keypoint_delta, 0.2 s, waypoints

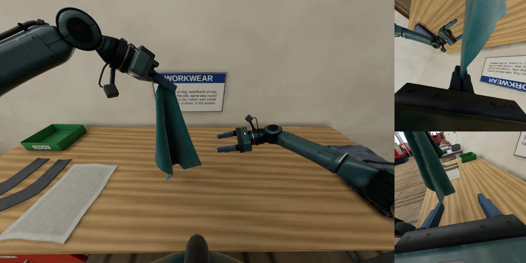R 101 372 444, -94 32 13, 13 -1 99, 80. L -78 117 396, 69 61 38, -58 16 80, 3. Base. Head 0 35. Camera 1431, 0 57 82, 100 0 0

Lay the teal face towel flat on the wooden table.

R489509479502500497494500489 L500500500503499496497500503 B500500500
